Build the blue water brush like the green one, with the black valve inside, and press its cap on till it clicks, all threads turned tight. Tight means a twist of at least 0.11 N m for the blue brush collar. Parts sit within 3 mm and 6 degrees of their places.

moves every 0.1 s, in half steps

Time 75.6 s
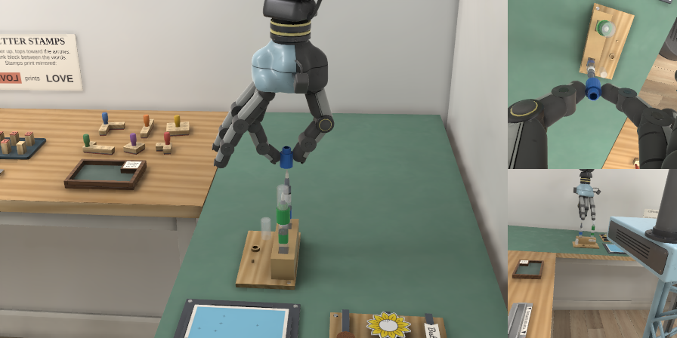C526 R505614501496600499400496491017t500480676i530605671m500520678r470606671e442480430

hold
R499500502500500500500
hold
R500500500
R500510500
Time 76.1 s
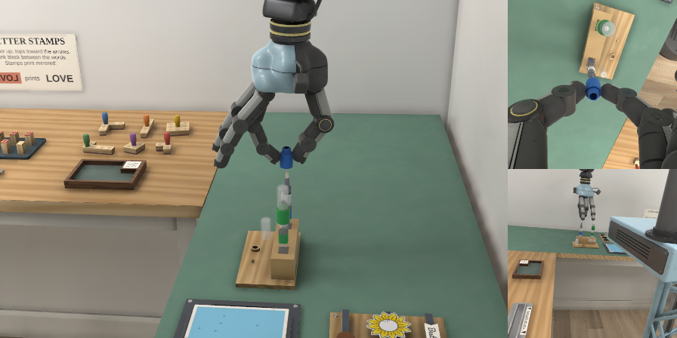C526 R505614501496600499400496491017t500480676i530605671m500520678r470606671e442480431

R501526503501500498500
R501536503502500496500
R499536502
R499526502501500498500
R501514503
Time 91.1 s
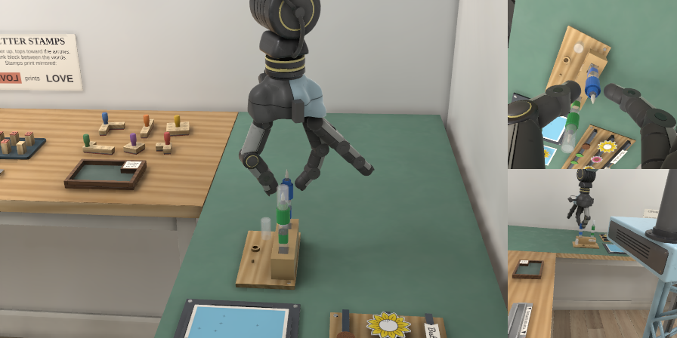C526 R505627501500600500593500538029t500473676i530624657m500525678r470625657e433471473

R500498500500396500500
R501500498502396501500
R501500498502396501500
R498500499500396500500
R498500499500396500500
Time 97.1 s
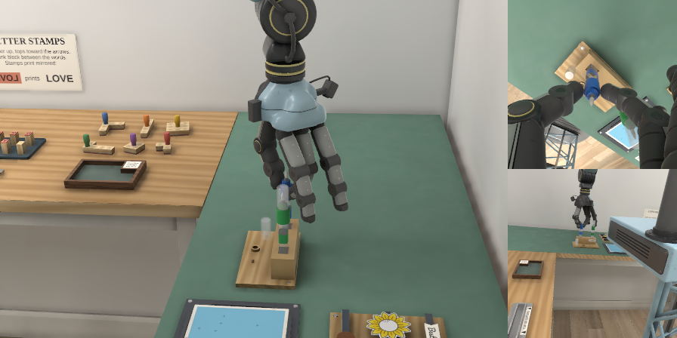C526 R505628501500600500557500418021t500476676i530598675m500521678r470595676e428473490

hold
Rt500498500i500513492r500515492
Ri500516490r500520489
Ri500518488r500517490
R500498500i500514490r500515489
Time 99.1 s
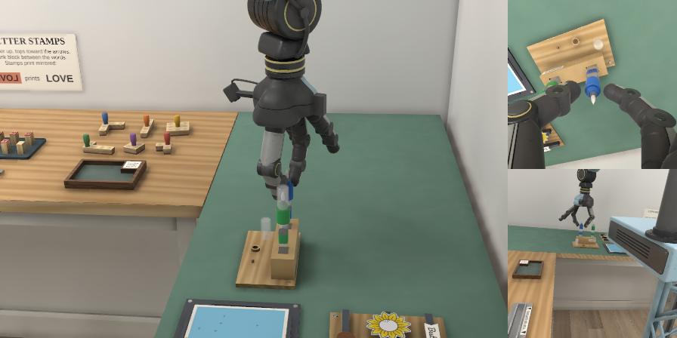C526 R505627501500600500537500593028t500473676i530624657m500525678r470624657e436472462

R498500499500396500500e518512444
R500500500500398500500
R500500500500400500500
R500502500500400500500
R500502500500400500500
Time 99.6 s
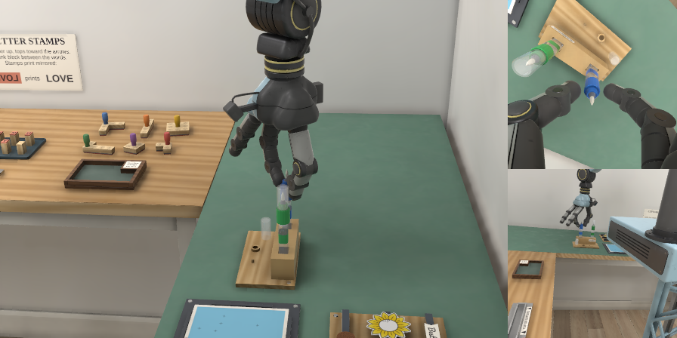C526 R505627501500600500446500584028t500473676i530624657m500525678r470624657e441476449

R500502500500402500500
R500502500500402500500
R500502500500402500500
R498502499500404500500
R500500500500414500500
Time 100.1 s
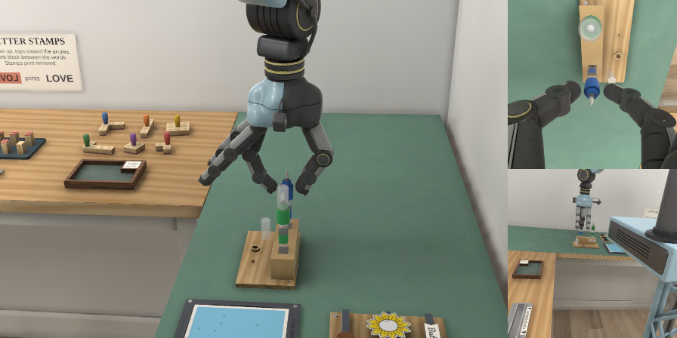C526 R504628501500600500400500509028t500473676i530624657m500525678r470624657e445482437

R498500499500438500500
R500500500500466500500
R499502502500486500500
hold
hold
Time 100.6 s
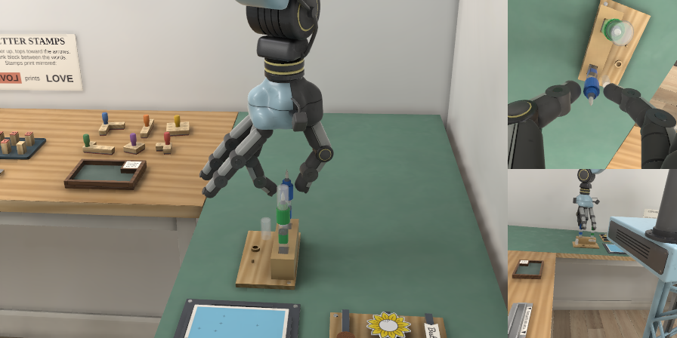C526 R504628501500600500401500485028t500473676i530624657m500525678r470624657e447484433

hold
Rt500503500m500497500
Rt500505500m500495500
R500500500m500495500
Rt500505500m500495500
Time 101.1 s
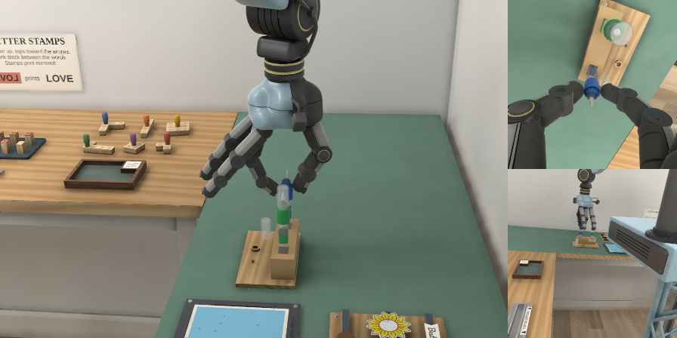C526 R504628501500600500401500486020t500477676i530624657m500520678r470624657e447484433

Rt500505500m500495500
Rt500501500m500499500
Rt500503499i500499501m500494498r500499501
Rt500506497i500494505m500489495r500496503
Rt500509496i500493506m500485494r500493506
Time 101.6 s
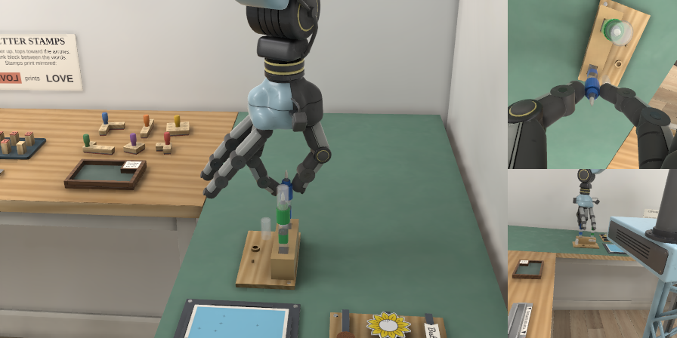C526 R504628501500600500401500486016t500479676i530621660m500518678r470622658e447484433

Ri500492506r500492506
R500500500t500509497i500492506m500486495r500492506
R500502500i500492506r500492506
R500502500500510500500i500492505r500492505
R500500500500534500500i500492505r500492505
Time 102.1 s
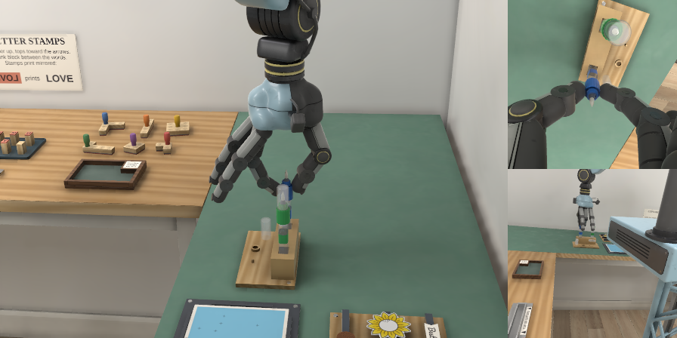C526 R504628501499600500400499492015t500480675i530609669m500518678r470610667e447484433

R500500500500560500500i500492505r500492505
R499502502500580500500i500492505r500494504
R500500500500592500500i500492504r500494504
R500500500500598500500i500495502r500493504
R500502500500600500500i500497501r500493504
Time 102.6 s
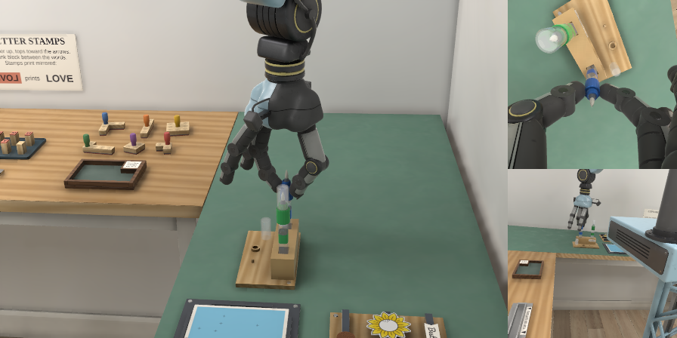C526 R505628501499600500425500566015t500479675i530598675m500518678r470600674e443479443

R500502500500600500500i500496502r500494503
R500500500500600500500
R500502500500600500500
R498502499500602500500
R498500499500604500500
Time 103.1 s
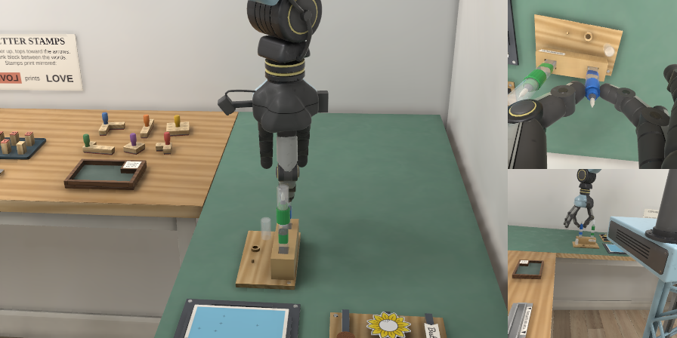C526 R505628501500600500509500600015t500480675i530595677m500518678r470595676e439474456

R500502500500606500500
R500502500500606500500
R500502500500604500500
R498502499500604500500
R500502500499604502500
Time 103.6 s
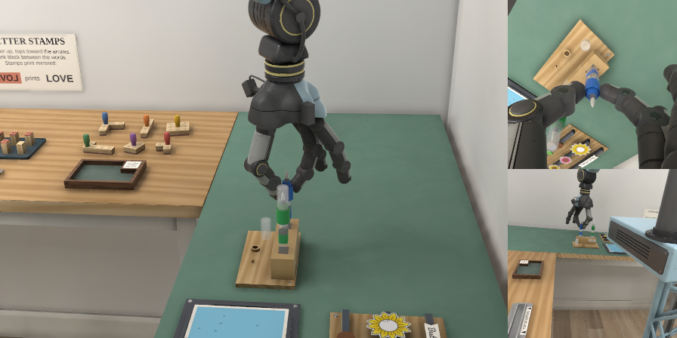C526 R505628501500600501588500548015t500480675i530594677m500518678r470595676e434472469

R500502500499606502500
R500502500500606500500
R498502499500604500500
R499502497500604500500
R501502498499604502500
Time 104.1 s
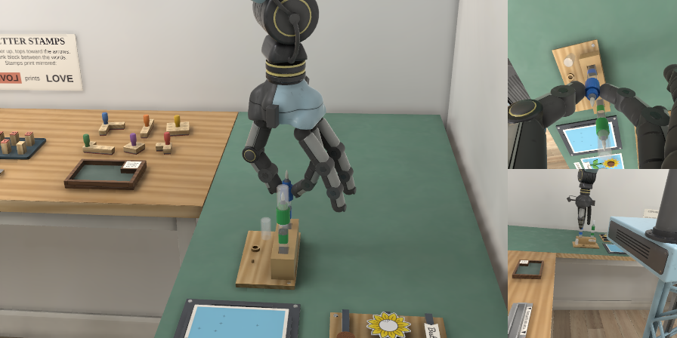C526 R505628501500600501588500453015t500480675i530594677m500518678r470595676e430472482

R498502499499598502500
R500502500498574499500
R498502499498544499500
R498502499500520500500
hold
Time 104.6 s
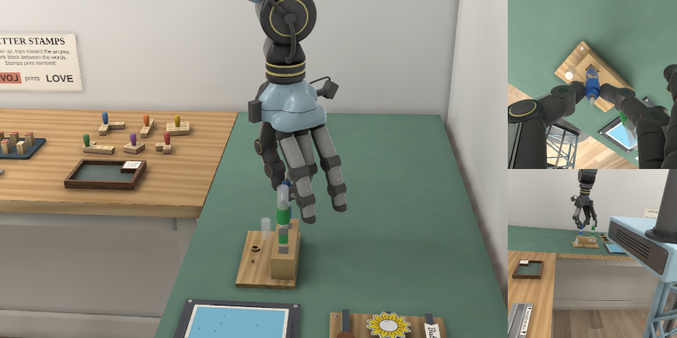C526 R505628501500600500556500417015t500480675i530594677m500518678r470595676e428473490

hold
hold
Rt500506498m500490497
Rt500502499m500497499
R500500500t500499500m500501500
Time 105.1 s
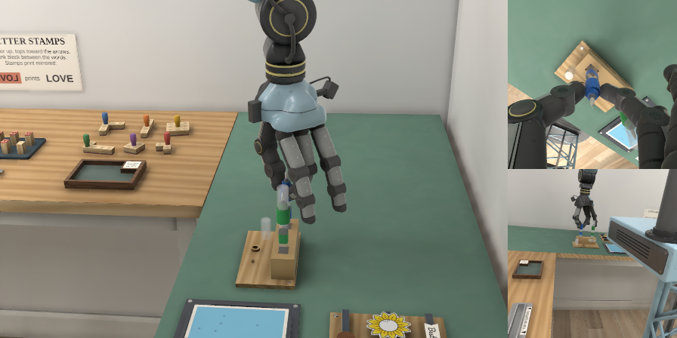C526 R505628501500600500556500417017t500479675i530594677m500519678r470595676e428473490

hold
Rt500499500m500501500
Rt500499500
Rt500496500m500503500
Rt500495500m500504500
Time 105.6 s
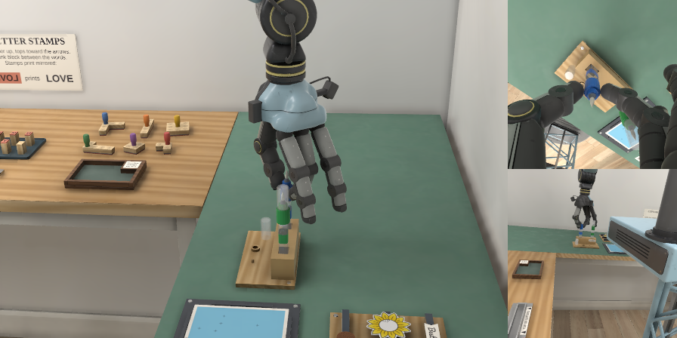C526 R505628501500600500557500418022t500476675i530594677m500521678r470595676e428473490

Rt500497500i500504498r500504498
Ri500517491r500515492
Rt500499500i500520488r500517491
Ri500520487m500501500r500516490
R500498500i500514490r500515489
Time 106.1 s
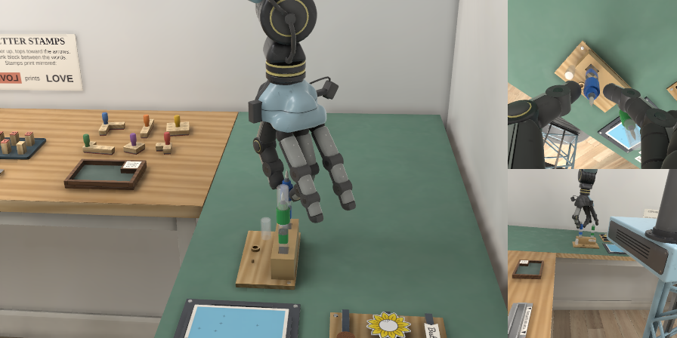C526 R505628501500600500557500418028t500473676i530616664m500524678r470614666e428473490

R500496500i500510492r500512491
R500496500500494500500i500505495r500508493
R500498500500474500500i500503497
R500500500500448500500i500505496r500502498
R498498499500420500500i500503497
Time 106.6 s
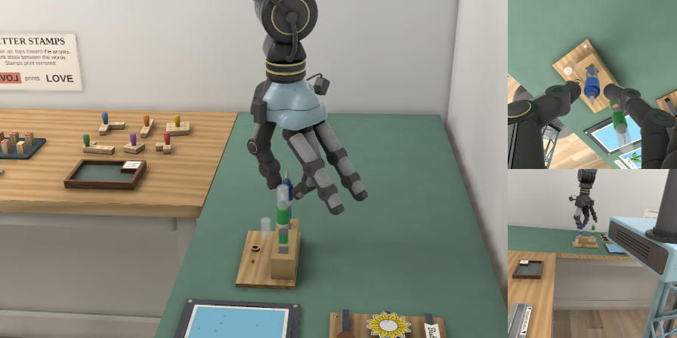C526 R505628501500600500577500436028t500473676i530623659m500525678r470624657e428472487

R498498499500402500500i500504497
R500498500500394500500
R502498501500394500500i500501499
R500498500500394500500
R498500499502394501500i500501499
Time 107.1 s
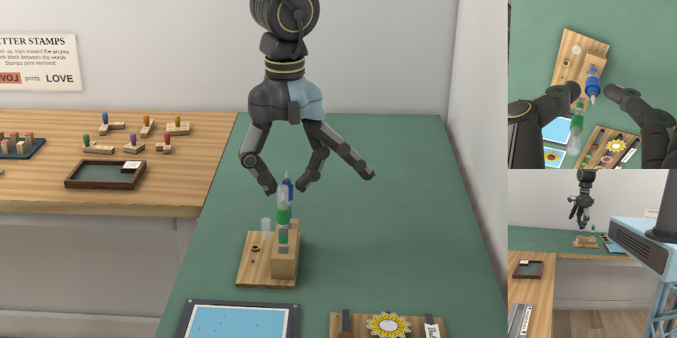C526 R505627501500600500596500528028t500473676i530622659m500525678r470625657e432471475

R500500500502394501500
R501500498500394500500i500503497e519506443
R500498500500396500500
R500498500500398500500
R500500500500398500500i500503497
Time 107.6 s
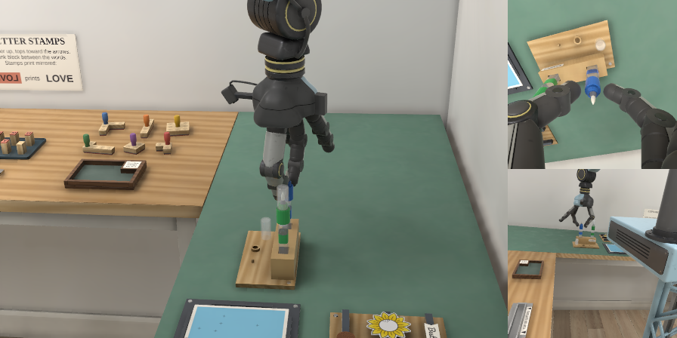C526 R505627501500600500530500595028t500473676i530622659m500525678r470625657e437473461

R500500500500398500500
R500500500500400500500
R500500500500400500500
R498500499500400500500
R500500500500398500500
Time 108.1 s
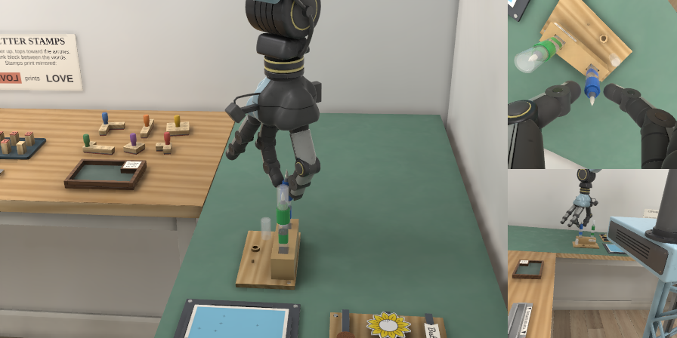C526 R505627501500600500440500580028t500473676i530622659m500525678r470625657e441476448

R500502500500400500500
R500502500500402500500
R500502500500404500500
R500502500500404500500
R500502500500404500500
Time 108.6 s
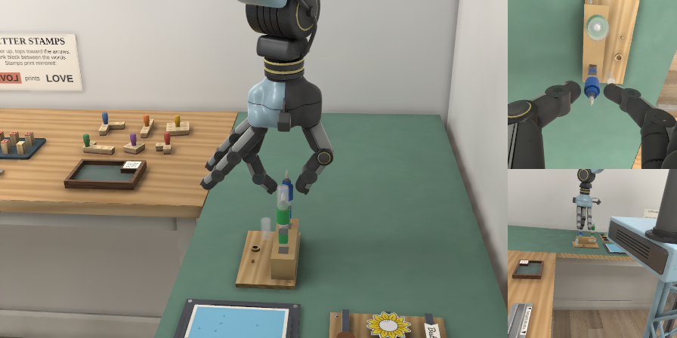C526 R504628501500600500400500501028t500473676i530622659m500525678r470625657e445482436

R498502499500406500500
R500500500500412500500
R500500500500434500500
R500500500500458500500
R500502500500480500500
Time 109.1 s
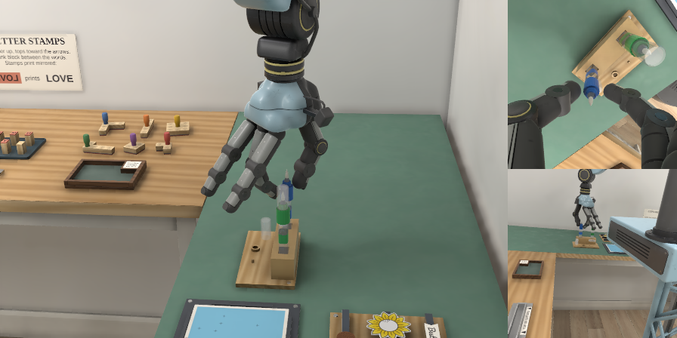C526 R504628501500600500418500443028t500473676i530622659m500525678r470625657e448488427

hold
R500500500
hold
hold
hold
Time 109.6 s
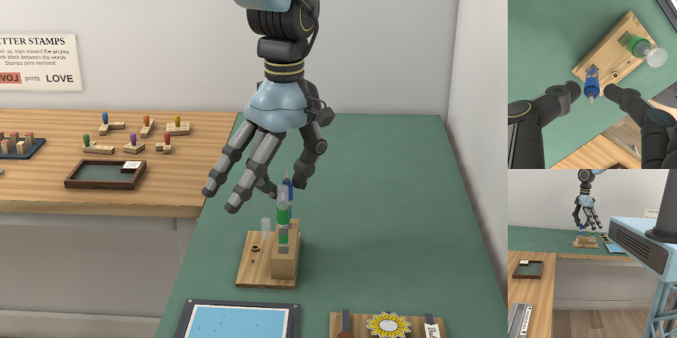C526 R504628501500600500418500442028t500473676i530622659m500525678r470625657e449488427

R500504500t500503500i500502498m500497500
R500506500t500504500m500495500
R500506500t500504500m500495500
R500502500500504500500t500504500i500503497m500495500
R500500500500522500500t500504500m500495500
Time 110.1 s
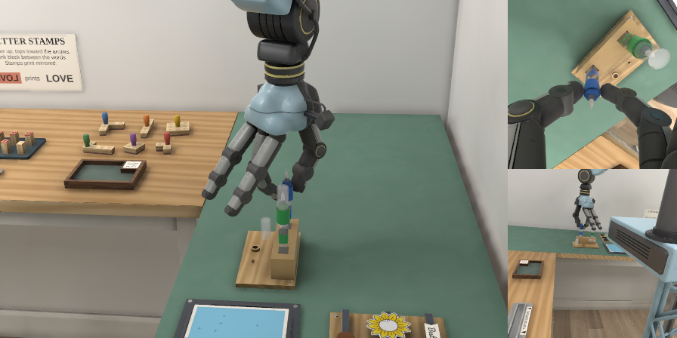C526 R504629501500600500417500445019t500477676i530621660m500519678r470625657e449489427

R500500500500546500500t500504500m500495500e494488517
R499500502500570500500t500504499i500503497m500492497r500499501
R498500499500586500500t500514494i500500499m500476489r500494505
R500500500500594500500t500524488i500497503m500463479r500493506
R500498500500596500500t500526487i500494504m500461477r500492506
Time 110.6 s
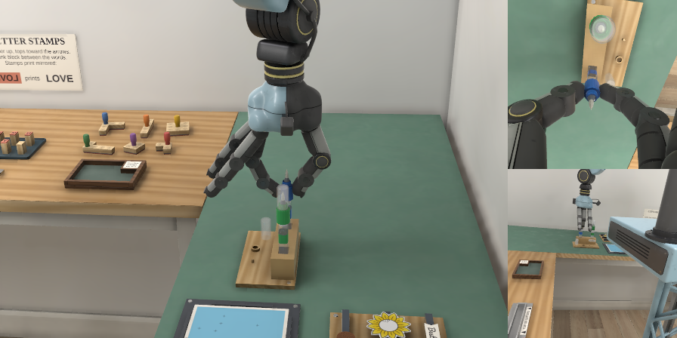C526 R504629501500600500401500514014t500480675i530617664m500517677r470619661e446483435

R500498500500598500500t500527487i500494504m500460477r500492506
R500498500500598500500t500526488i500493505r500492506
R500500500500600500500i500492505r500492505
R501500498500600500500i500492505r500492505
R499500497500602500500i500493504r500492505
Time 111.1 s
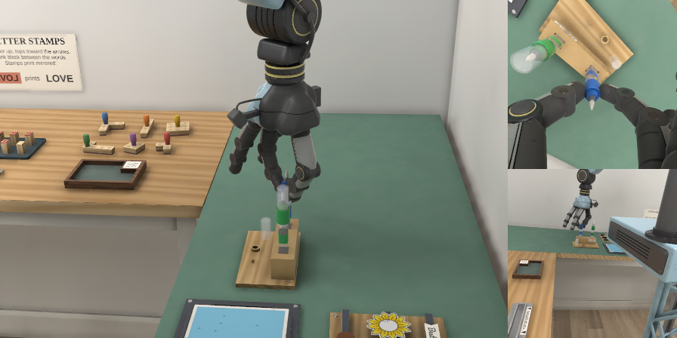C526 R505629501500600500452500588014t500480675i530605671m500517677r470607670e442477448

R500500500500602500500i500493504r500492505
R500500500500602500500i500494503r500492505
R500500500500602500500r500492504
R498500499500584500500i500497501
R498500499500556500500i500497501
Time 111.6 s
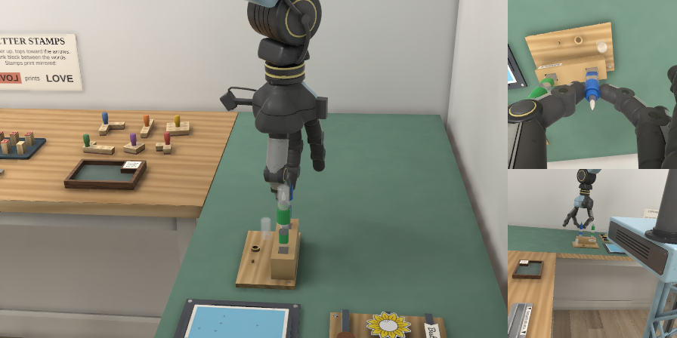C526 R505629501500600501536499593014t500480675i530598675m500517677r470596676e438474460

R501500498500528500500i500496501r500498501
hold
hold
hold
hold
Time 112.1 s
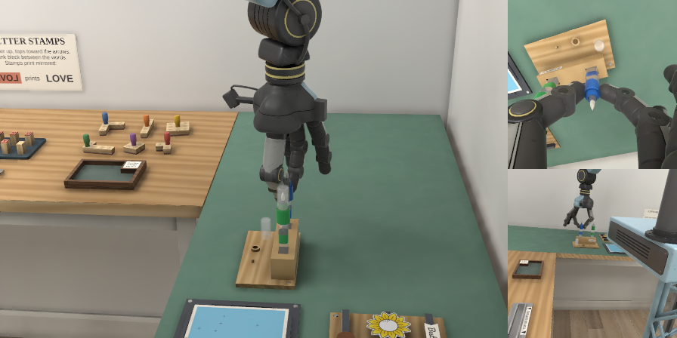C526 R505629501500600501543499590014t500480675i530594676m500517677r470595676e437474462

hold
hold
hold
hold
hold
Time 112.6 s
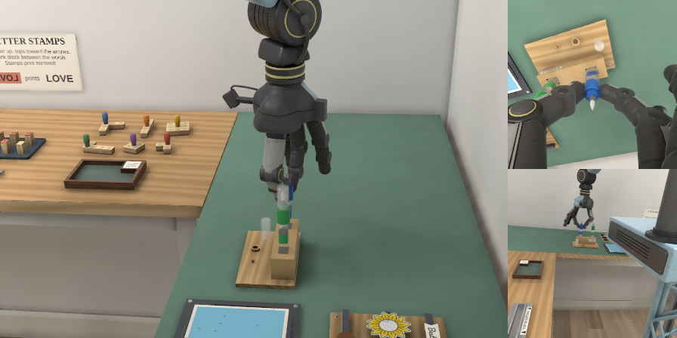C526 R505629501500600501542499591014t500480675i530594676m500517677r470595676e437474462

hold
hold
R500500500500514500500
R499500502499528502500
R499500502499540502500
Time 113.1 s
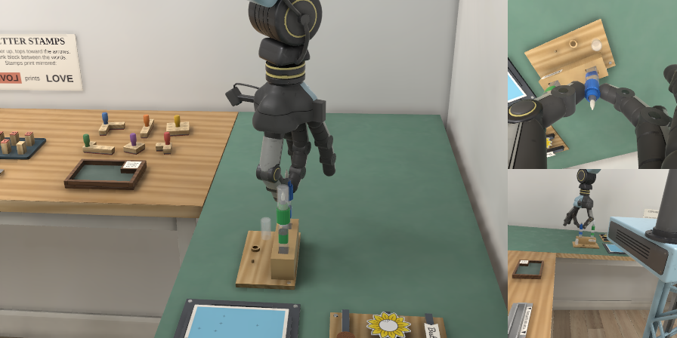C526 R505629501499600501554500584013t500480675i530594676m500517677r470595676e437473463

R500500500500550500500
R498498499500554500500
R498500499500554500500
R498500499500554500500
R498500499500552500500
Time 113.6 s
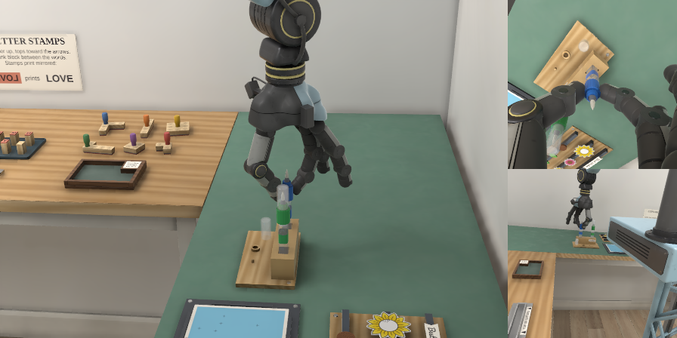C526 R505629501500600501588500548014t500480675i530594676m500517677r470595676e435473469

R500500500499540502500
R500500500499524502500
R498500499500510500500
hold
hold
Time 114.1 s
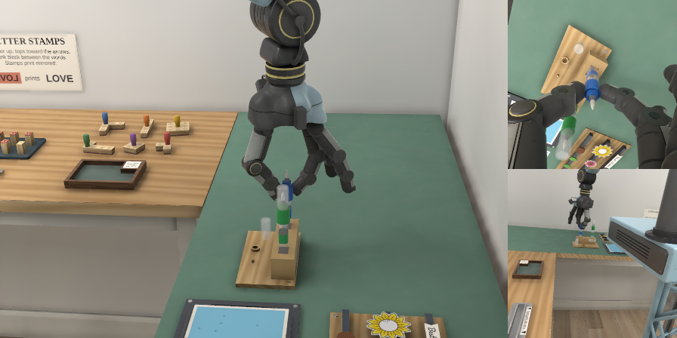C526 R505629501500600501594500534014t500480675i530594676m500517677r470595676e434472472

hold
R500500500499514502500
R500500500499528502500
R500500500500540500500
R498500499500550500500
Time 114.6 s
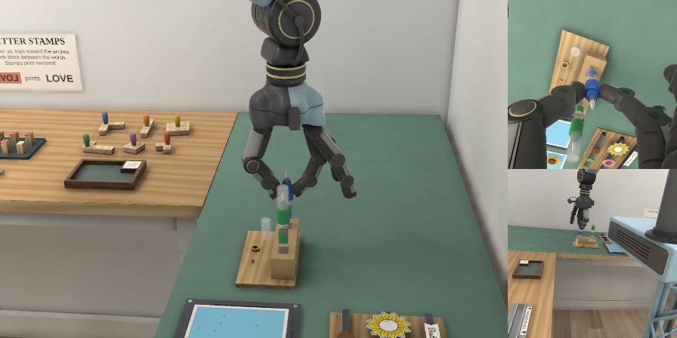C526 R505629501500600501599500512014t500480675i530594676m500517677r470595676e433472475

R498500499500554500500
R500500500500556500500
R500500500500556500500
R500500500499552502500
R500500500499540502500
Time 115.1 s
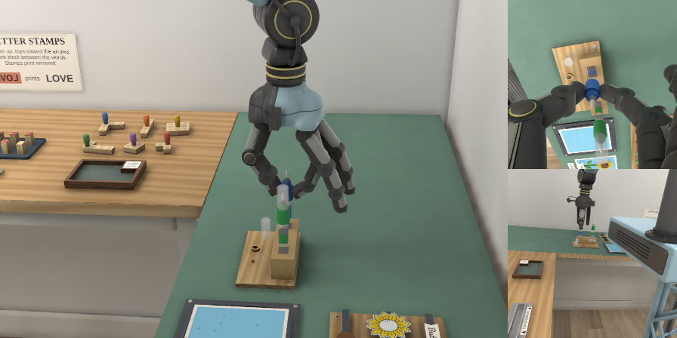C526 R505629501500600501593501464014t500480675i530594676m500517677r470595676e431473481

R500500500500524500500
R498500499500512500500
hold
hold
hold
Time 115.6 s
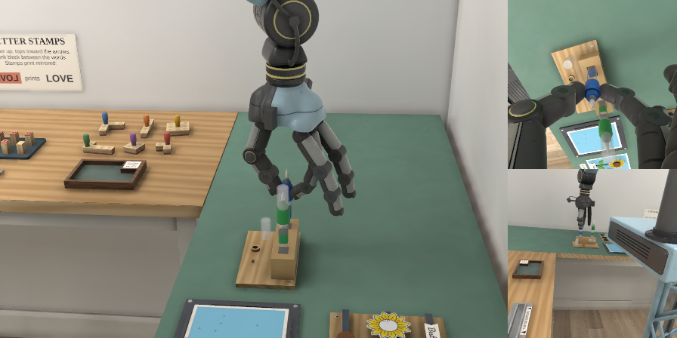C526 R505629501500600501590500457014t500480675i530594676m500517677r470595676e431473483

R500500500500512500500
R500500500500524500500
R500502500500536500500
R500502500500546500500
R498502499499550502500
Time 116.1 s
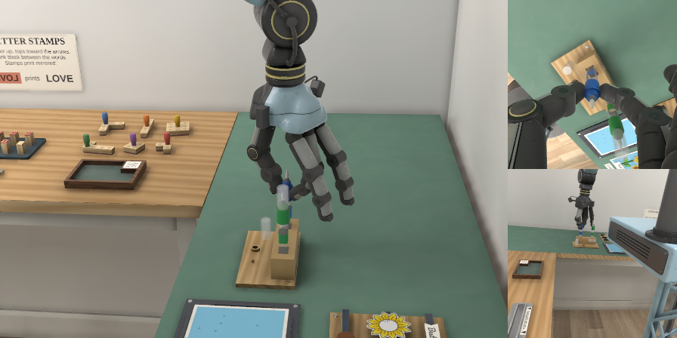C526 R505629501500600500575500434014t500480675i530594676m500517677r470595676e430473486

R500502500499550502500
R500502500500538500500
R502502501500522500500
R503502499500512500500
hold
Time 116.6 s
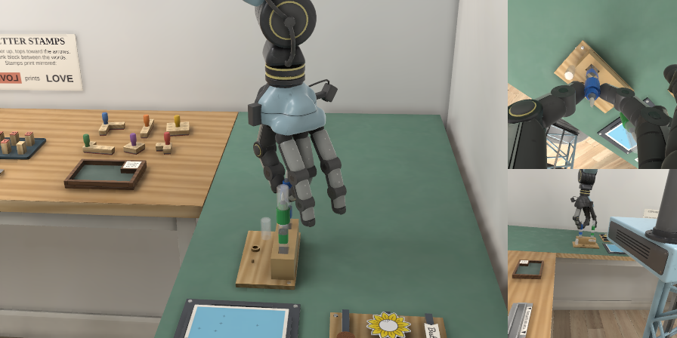C526 R505629501500600500557500418013t500480675i530594676m500517677r470595676e428474490

hold
Rt500520492m500469485
R504500502t500507498m500489496
Rt500499500m500500501
Rm500501500
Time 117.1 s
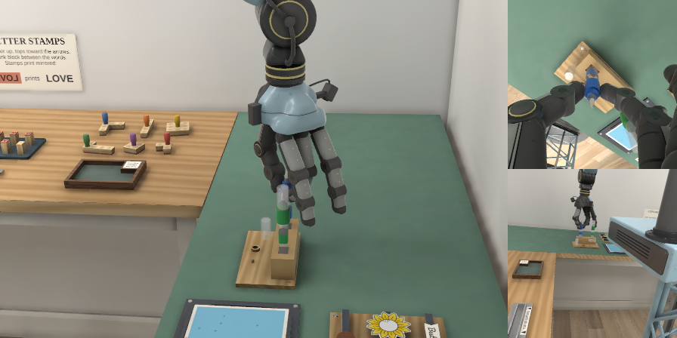C526 R505629501500600500557500418017t500479675i530594676m500518678r470595676e428474490

Rt500499499
Rm500500499
Rt500497500i500502499m500502500r500502499
Rt500496500m500504500
Rt500496500m500504500
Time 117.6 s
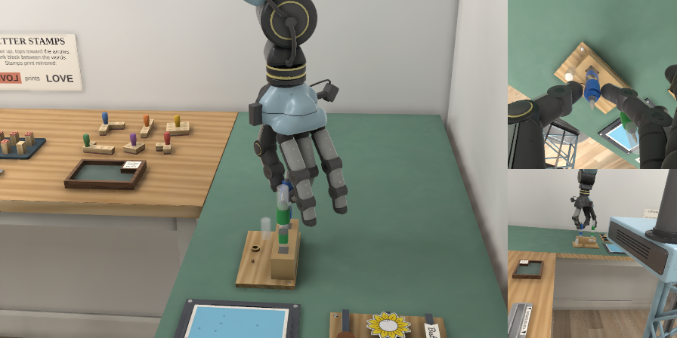C526 R505629501500600500557500418023t500475675i530596675m500522678r470596676e428474490

Rt500498500i500510495r500510495
Ri500515492m500502500r500517490
R498498499t500500501i500521488r500521486
Rt500499501i500517489r500516489
R501496498i500513491m500501500r500512491
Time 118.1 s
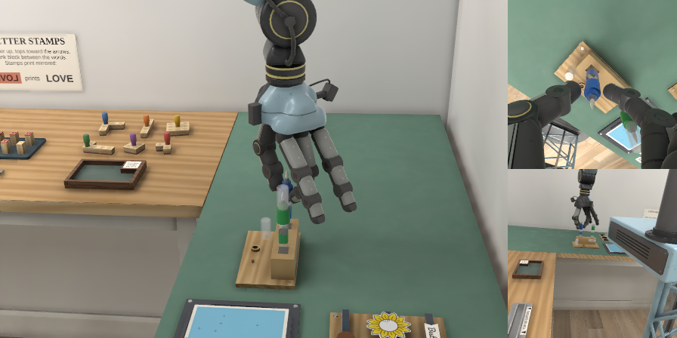C526 R505629501500600500557500418028t500473676i530618662m500524678r470619662e428474490

R501496498500496500500i500507494r500507494
R500496500500474500500i500504496r500504496
R498496499500448500500i500502498
R500496500500424500500i500505496r500502499
R500494500500406500500i500503497
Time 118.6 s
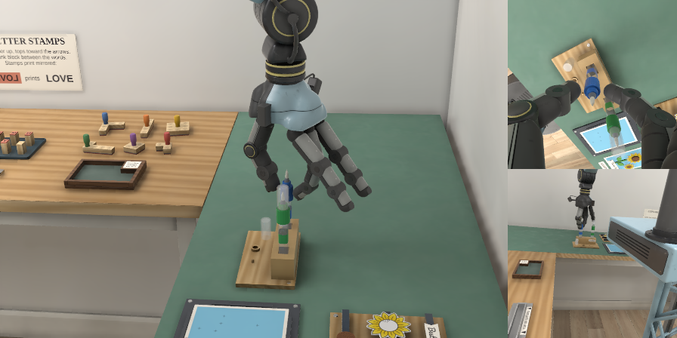C526 R505628501500600500586500450029t500473676i530623658m500525678r470625656e429473485

R500494500500396500500i500503497
R500496500500396500500
R500498500502396501500
R500498500502396501500
R500498500500396500500
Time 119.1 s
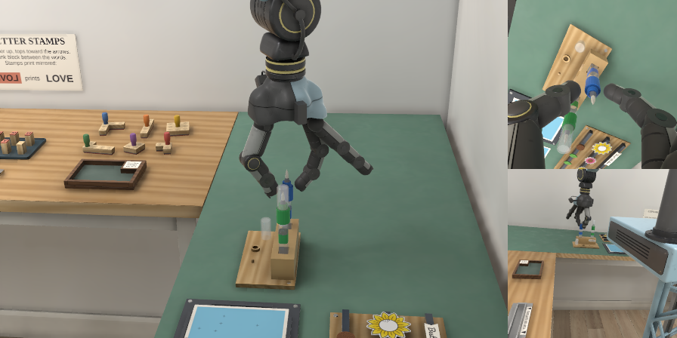C526 R505627501500600500590500543029t500473676i530624657m500525678r470625657e433472472

R499498502500396500500
R499500502500396500500
R501500498500396500500
R500502500500396500500
R500502500500398500500
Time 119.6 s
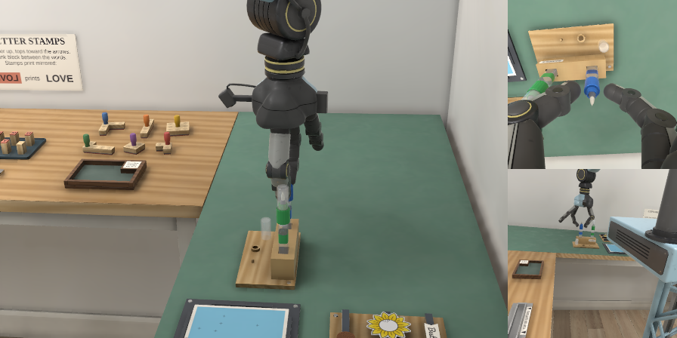C526 R505628501500600500514500599029t500473676i530624657m500525678r470625657e437473460

R500502500500398500500
R501502498500396500500e522518442
R501502498500406500500
R501502498500434500500
R499502502500464500500
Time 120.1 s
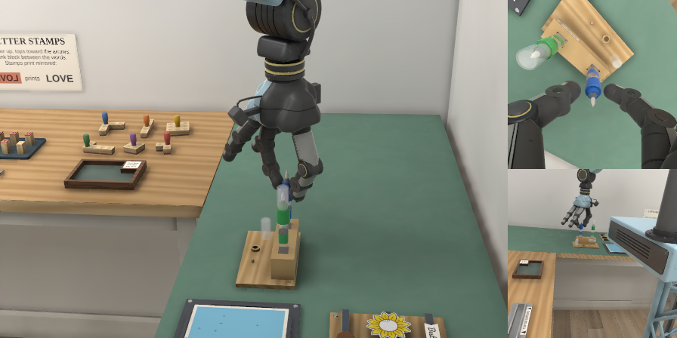C526 R505628501500600500440500580029t500473676i530624657m500525678r470625657e442477447

R499500502500486500500
hold
hold
hold
R500504500t500503500m500498500
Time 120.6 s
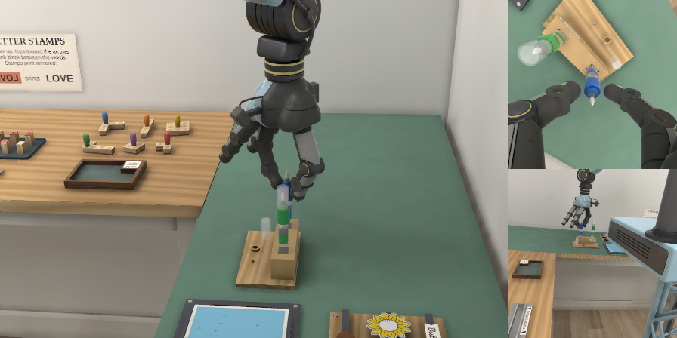C526 R505628501500600500438500578029t500473676i530624657m500525678r470625657e442477447

R498506499t500505500m500495500
R498506499t500505500
R500504500500502500500t500505500m500495500
R500502500500514500500t500505500m500495500
R500500500500530500500t500502500m500495500
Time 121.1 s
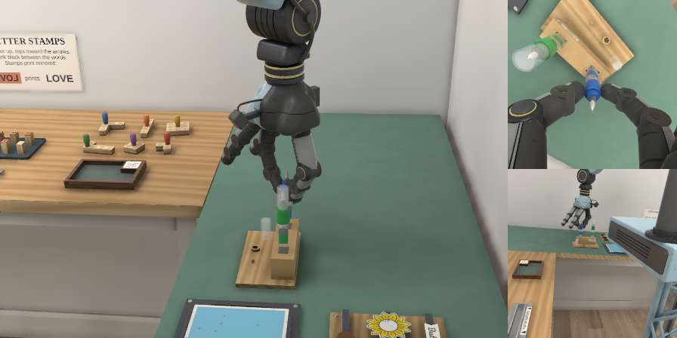C526 R505629501500600500443500582018t500479676i530624657m500520678r470625657e442478448

R499498502500546500500t500509496i500497502m500486494r500498502
R499500502502554501500t500519491i500493506m500471485r500495504
R500500500502544501500t500528486i500493506m500460477r500491507
R500498500500526500500i500492506r500492506
R500498500500512500500i500492506r500492506
